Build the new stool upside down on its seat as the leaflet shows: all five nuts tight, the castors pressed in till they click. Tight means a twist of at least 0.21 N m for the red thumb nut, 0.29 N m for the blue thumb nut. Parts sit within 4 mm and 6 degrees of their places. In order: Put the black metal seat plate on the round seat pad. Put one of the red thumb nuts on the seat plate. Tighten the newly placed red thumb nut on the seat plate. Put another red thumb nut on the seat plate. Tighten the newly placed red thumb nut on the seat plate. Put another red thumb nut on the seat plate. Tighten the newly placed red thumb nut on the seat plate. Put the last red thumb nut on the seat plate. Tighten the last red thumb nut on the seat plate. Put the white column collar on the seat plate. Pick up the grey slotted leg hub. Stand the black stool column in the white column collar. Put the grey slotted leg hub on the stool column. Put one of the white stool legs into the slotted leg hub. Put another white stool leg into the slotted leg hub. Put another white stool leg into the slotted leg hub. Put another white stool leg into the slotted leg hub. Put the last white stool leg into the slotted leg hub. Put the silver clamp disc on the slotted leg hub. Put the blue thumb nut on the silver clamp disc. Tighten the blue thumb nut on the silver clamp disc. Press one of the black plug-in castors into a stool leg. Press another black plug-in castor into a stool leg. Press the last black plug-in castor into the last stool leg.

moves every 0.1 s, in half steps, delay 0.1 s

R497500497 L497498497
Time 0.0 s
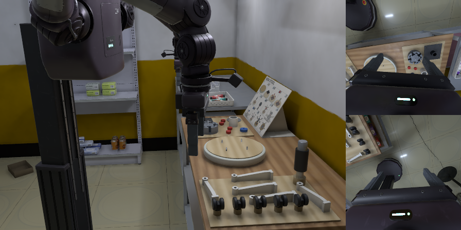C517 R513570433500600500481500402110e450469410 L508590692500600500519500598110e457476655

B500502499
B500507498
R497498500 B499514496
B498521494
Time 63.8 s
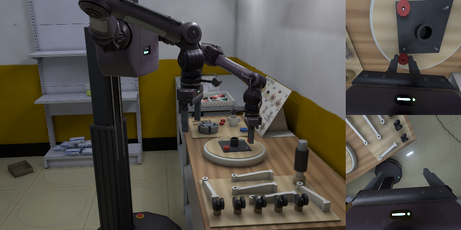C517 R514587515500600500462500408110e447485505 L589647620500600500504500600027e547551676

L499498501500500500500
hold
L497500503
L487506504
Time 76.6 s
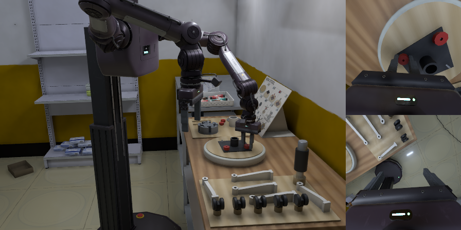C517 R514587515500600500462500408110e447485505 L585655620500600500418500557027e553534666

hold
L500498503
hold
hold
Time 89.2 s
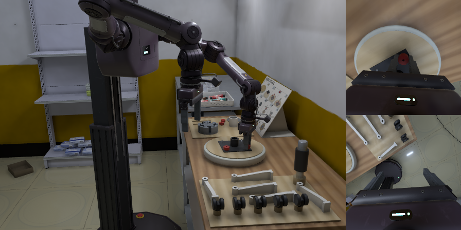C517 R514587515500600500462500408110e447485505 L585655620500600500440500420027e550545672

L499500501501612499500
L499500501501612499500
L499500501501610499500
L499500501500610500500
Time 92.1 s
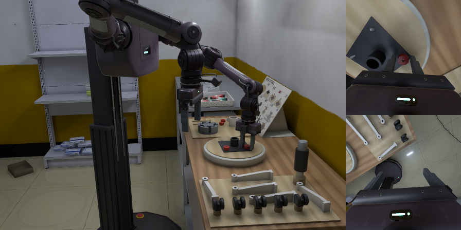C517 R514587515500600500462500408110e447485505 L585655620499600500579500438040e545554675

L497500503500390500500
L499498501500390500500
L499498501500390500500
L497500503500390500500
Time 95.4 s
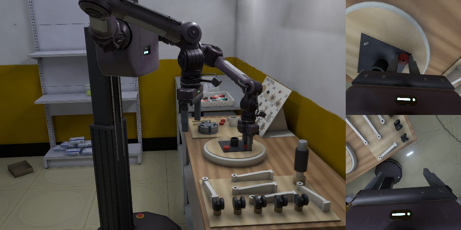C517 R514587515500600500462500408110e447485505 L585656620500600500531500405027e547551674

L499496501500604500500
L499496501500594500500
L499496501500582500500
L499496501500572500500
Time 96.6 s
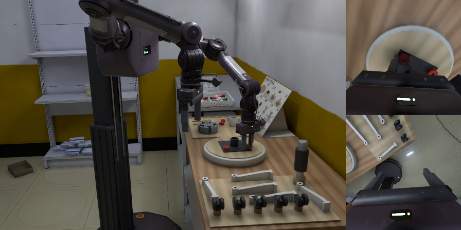C517 R514587515500600500462500408110e447485505 L585656620500600500411500455027e551543671

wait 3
L497494503
hold
hold
L497494503500504500517
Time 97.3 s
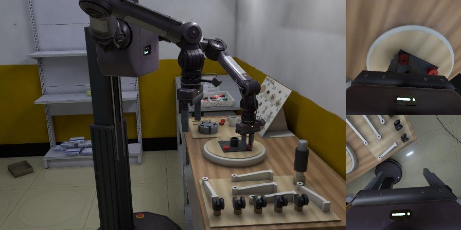C517 R514587515500600500462500408110e447485505 L585656620500600500410500456027e551543671

hold
hold
hold
hold
hold
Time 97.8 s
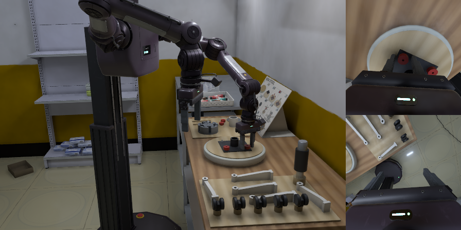C517 R514587515500600500462500408110e447485505 L585655620500600500410500457044e551542671

hold
hold
hold
hold
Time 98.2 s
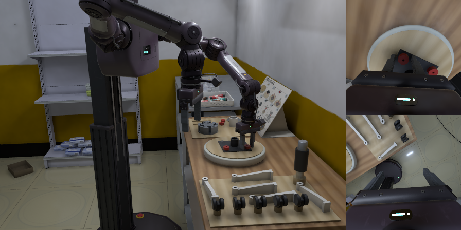C517 R514587515500600500462500408110e447485505 L585655620500600501409500458044e551542671

hold
hold
L499500501
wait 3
L499474504500500500503
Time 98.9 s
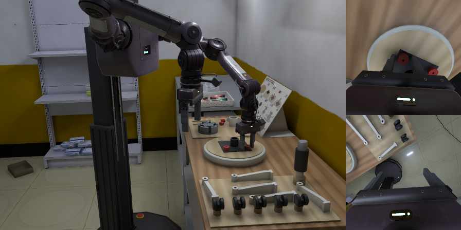C517 R514587515500600500462500408110e447485505 L585655620500600501409500458044e551543671

L497448511500496500500
L494434540500486500500e513456558
L490434572500474500500
L488448600500464500500
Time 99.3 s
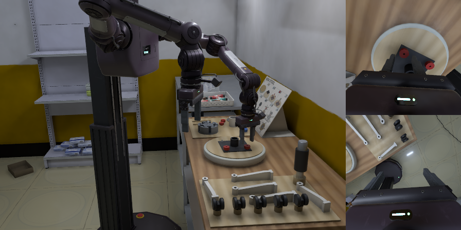C517 R514587514500600501462500408110e447485505 L584646624500600501411500454047e553537678

L485468615500460500500
L485488623500458500500
L485498623499456501500
L483506622499456501500
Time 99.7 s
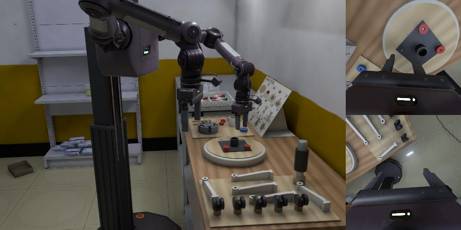C517 R514587515500600500462500408110e447485505 L582638648501600501429501430047e549531703

L483510619500456500500
L483516619500456500500
L485518620500458500500
L485522617500458500500
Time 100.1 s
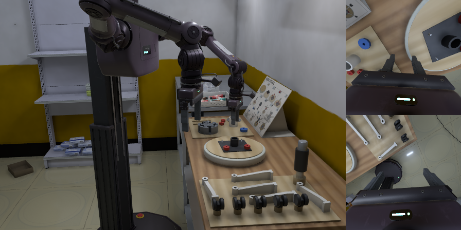C517 R514587515500600500462500408110e447485505 L578641674500600500457500410047e539530722

L485524617500456500500
L485526617500458500500
L486526616501458499500
L485528615501458499500
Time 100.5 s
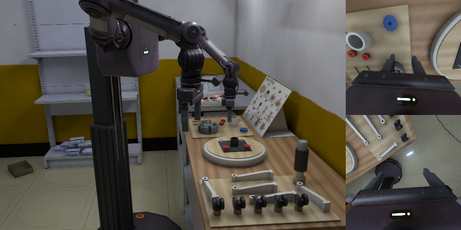C517 R514587515500600500462500408110e447485505 L575646701500600500488500401047e529528733

L483530613500458500500
L485528606500460500500
L488526595500464500500
L490520575500474500500
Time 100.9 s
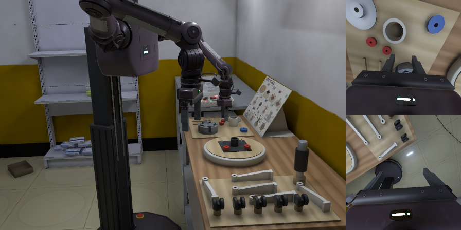C517 R514587515500600500462500408110e447485505 L572653725500600500520500402047e523528737

L492514551501482499500e504502496
L494506523
L499498504
L499498499500500500500
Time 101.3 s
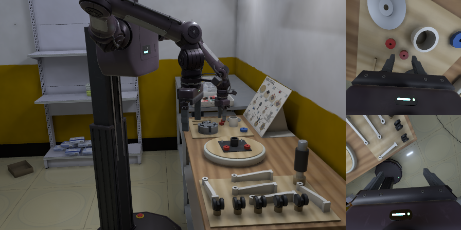C517 R514587515500600500462500408110e447485505 L571657738500600500535500406047e523528737

hold
hold
hold
hold
L497496497
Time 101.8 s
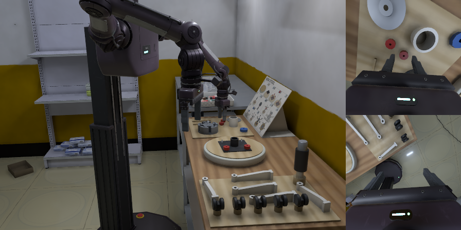C517 R514587515500600500462500408110e447485505 L571657738500600500535500406047e523529737

L496496496
hold
L497498497
hold
hold
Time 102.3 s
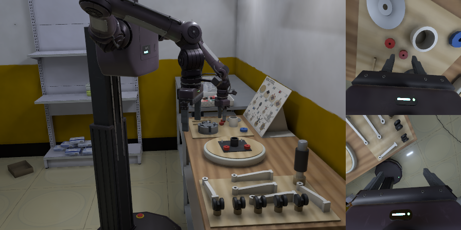C517 R514587515500600500462500408110e447485505 L571657737500600500535500406047e523528737

L499506499500482500500
L496514499500464500500
L496524499500464500500
L497530497499470499500
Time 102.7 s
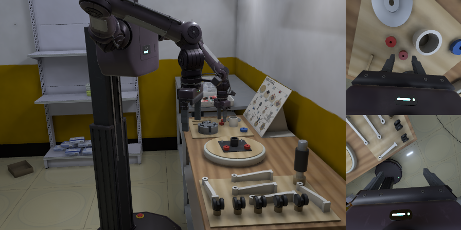C517 R514587515500600500462500408110e447485505 L571659737500600500550500414047e524530736

L496530499500482500500
L497522500501494499460
L499510499501500499460
L497502500500500500460
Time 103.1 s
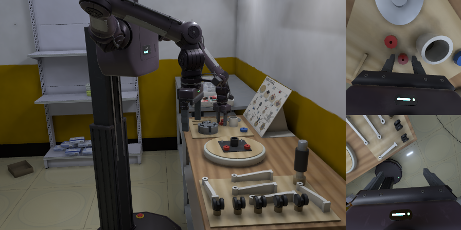C517 R514587515500600500462500408110e447485505 L570666737500600500560500420047e526534734

hold
hold
L499496499500500500464
hold
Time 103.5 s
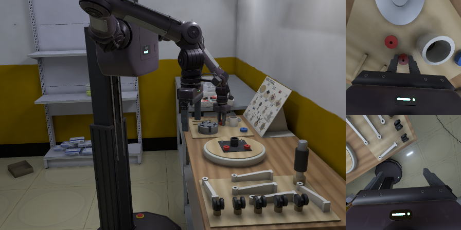C517 R514587515500600500462500408110e447485505 L570666737500600500560500420028e526535733

L499498499
hold
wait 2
L499474499
L499450499
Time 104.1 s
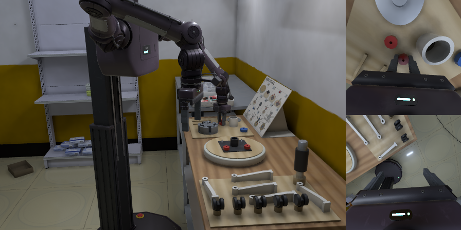C517 R514587515500600500462500408110e447485505 L570665737499600500560500420027e526535733

L496436493501494499500
L494434477500484500500
L493442445500462500500
L490452414500438500500
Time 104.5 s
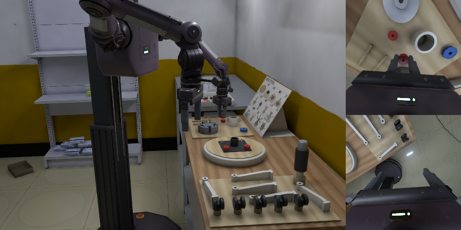C517 R514587515500600500462500408110e447485505 L570652733500600500567500426027e521527739

L488464393500426500500
L488476384499420501500
L487486383499416501500
L485490384500416500500
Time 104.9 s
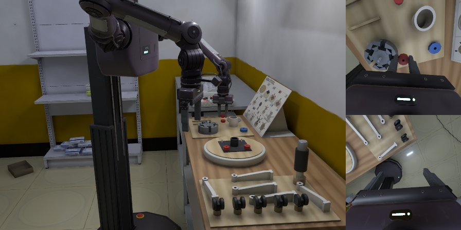C517 R514587515500600500462500408110e447485505 L568645709500600500597500474027e520525739

L485494381500416500500e541526465
L485498381500416500500e547530456
L487500383500416500500e548536449
L485504384499416501500e548536443
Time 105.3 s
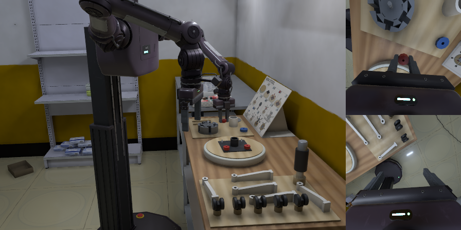C517 R514587515500600500462500408110e447485505 L566644683500600501593500537027e528530733

L487504383499416501500e545544435
L488506384500416500500e541546431
L486508393500420500500
L488506404500428500500
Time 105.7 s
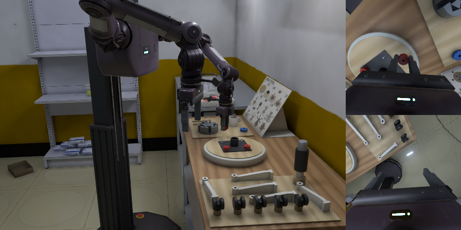C517 R514587515500600500462500408110e447485505 L563646657500600500553500585027e538539720

L491504426500446500500
L493504451499464499500
L496502476499480499500
hold
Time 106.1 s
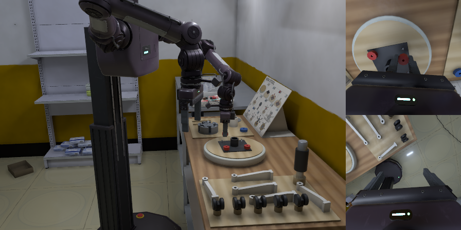C517 R514587515500600500462500408110e447485505 L562647643500600500519500598027e542547708

hold
hold
hold
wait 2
L500500503
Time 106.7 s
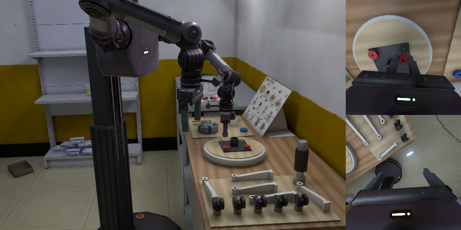C517 R514587515500600500462500408110e447485505 L562647643500600500518500598027e542547707

hold
hold
hold
L486506506
L476514507
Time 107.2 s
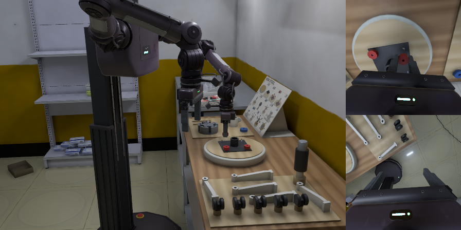C517 R514587515500600500462500408110e447485505 L562647643500600500518500598027e542547707

L479518504
L487516504
L496510501
L497502500
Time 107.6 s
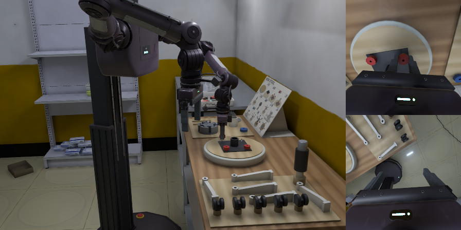C517 R514587515500600500462500408110e447485505 L558651644500600500518500598027e540549708

hold
hold
L499500501
L499504501
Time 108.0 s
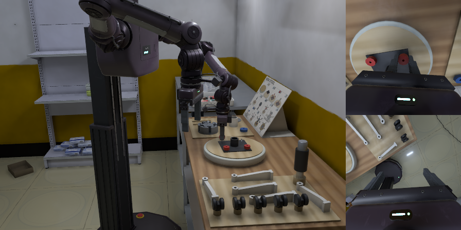C517 R514587515500600500462500408110e447485505 L558651644500600500518500598027e540549708

L499508501
L499508501
L499508501
L499510501
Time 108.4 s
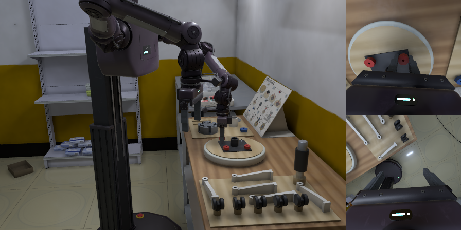C517 R514587515500600500462500408110e447485505 L558653644500600500518500598027e540549708

L499510501
hold
L499502501
hold
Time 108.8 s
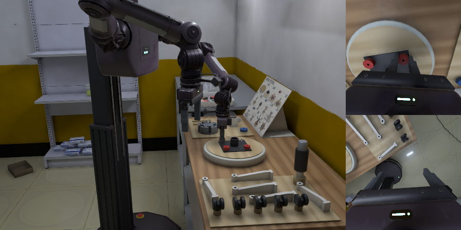C517 R514587515500600500462500408110e447485505 L558655644500600500517500598027e540550707

hold
L499502501500546500500e510490490
L499502501501592499500
L499502501501608499500
L499502501500610500500e516482487
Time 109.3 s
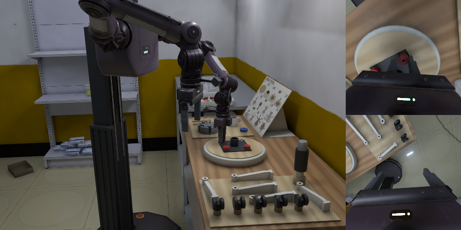C517 R514587515500600500462500408110e447485505 L558655644500600500558500582027e542548706

L499502501500610500500
L500502503500610500500
L500502503499610499500e514480486
L500502503499610499500
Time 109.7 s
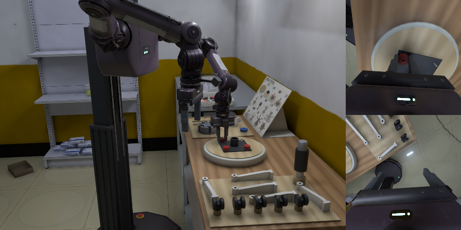C517 R514587515500600500462500408110e447485505 L558655644500600500599500512027e544544704

L500502503500612500500
L500502503500610500500e515480482
L499502501499610499500
L500502500499610499500
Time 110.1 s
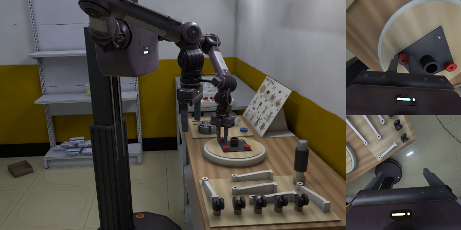C517 R514587515500600500462500408110e447485505 L558655644500600500575500434027e547539702

L500502500500610500500e514476477
L500502500500610500500
L500502500499610499500
L500502500500610500500e506492489
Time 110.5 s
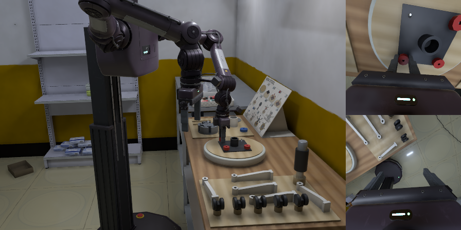C517 R514587515500600500462500408110e447485505 L558655644500600500502500400027e550534698

L500502500500610500500e500504497
L500502500499608501500
L500502500499608501500e501500493
L499502501499610501500e497508503
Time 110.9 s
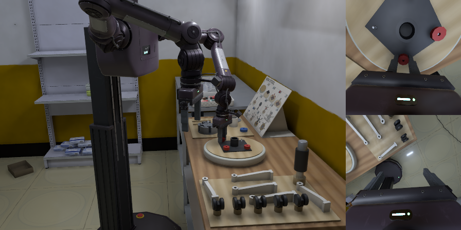C517 R514587515500600500462500408110e447485505 L558655644500600500427500431027e551533696

L499502501499610501500e500504497
L499502501499610501500e501502493
L499502501500610500500e500506494
L499502501500610500500
